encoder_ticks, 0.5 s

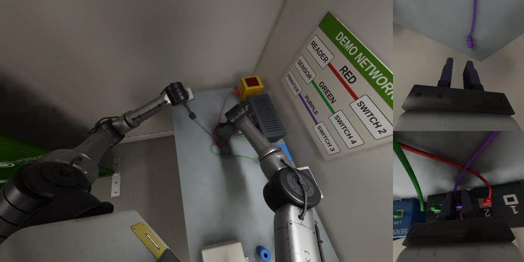R joints 68 -10 -98 46 -135 79 -72, 623 58 41, 40 -33 -86, 64 77 1, 15. L joints 18 40 -19 110 19 -89 82, 525 378 111, 49 26 -83, -77 58 -27, 25. Torso joints 381. Base. Head 40 65. Camera 206 39 708, 32 27 -91, 64 -77 0
2817,1929,930,2567,514,2949,1225,15,2247,2507,1826,3305,2261,1031,2978,25,381,0,0,2048,2503,2787

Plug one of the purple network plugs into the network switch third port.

2818,1928,929,2554,515,2944,1217,0,2250,2506,1826,3304,2260,1031,2977,25,381,0,0,2048,2502,2787
